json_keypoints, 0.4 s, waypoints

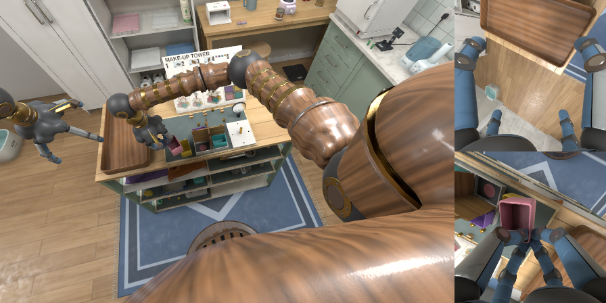R 603 58 989, 4 -22 -97, 52 84 -17, 3, tips 0 -13 179, 13 1 179, 0 10 178, -12 1 179. L 664 352 1161, 40 3 -91, -52 -81 -26, 195, tips 0 110 179, 110 0 179, 0 -110 179, -110 0 179. Camera 63 -22 1729, 44 -19 -88, -40 -91 0
{"right": {"points": [598.4, 84.8, 1105.8, 596.9, 48.3, 990.9, 608.9, 67.7, 986.9], "thumb": [0.0, -12.6, 178.9], "index": [12.5, 0.7, 178.9], "middle": [-0.4, 10.1, 178.4], "ring": [-11.7, 1.0, 178.6]}, "left": {"points": [615.8, 348.9, 1270.6, 608.4, 264.7, 1133.3, 720.3, 440.3, 1188.6], "thumb": [0.0, 109.7, 178.8], "index": [109.8, 0.0, 178.8], "middle": [0.0, -109.7, 178.8], "ring": [-109.8, 0.0, 178.8]}}

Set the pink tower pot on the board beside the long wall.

{"right": {"points": [554.6, 41.3, 1120.9, 567.9, 8.9, 1005.7, 570.1, 28.5, 1002.2], "thumb": [0.0, -2.4, 173.2], "index": [-2.7, -0.6, 170.1], "middle": [0.6, -2.9, 170.5], "ring": [3.3, -2.8, 169.6]}, "left": {"points": [615.8, 348.8, 1270.6, 608.5, 264.8, 1133.1, 720.3, 440.3, 1188.6]}}
